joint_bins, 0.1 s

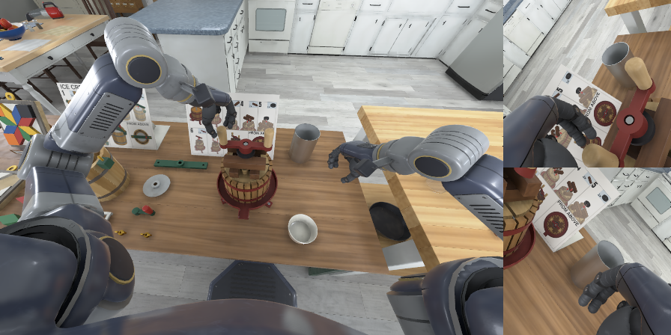R joints 79 81 -77 127 75 -73 26, 402 -225 262, 0 0 -100, 93 36 0, 38, tips 15 20 124, 23 73 125, 6 73 126, -10 40 66, -22 39 59. L joints 44 83 -54 110 78 -93 25, 451 120 358, 0 0 -100, -83 57 0, 36, tips 15 -21 124, 24 -72 125, 6 -72 125, -10 -40 62, -22 -39 57. Torso joints 558. Base. Head 5 54. Camera 106 6 669, 58 5 -81, 9 -100 0

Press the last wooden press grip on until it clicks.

128 128 128 128 128 128 128 100 128 128 128 128 128 128 128 128 128 128 128 128 128 128 128 128 128 128 128 128 128 128 98 128 128 128 128 128 128 128 128 128 128 128 128 128 128 128 128 128 128 128 128 128
